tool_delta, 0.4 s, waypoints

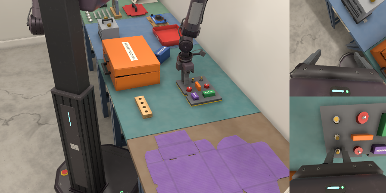R 172 986 1565, 0 100 0, 31 0 -95, 25. L -473 847 1944, 14 94 31, 91 0 -42, 110. Base. Camera 1817, -2 57 82, 100 3 0

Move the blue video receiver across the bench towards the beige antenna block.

R500499485500500499539 L500500500 B500500500
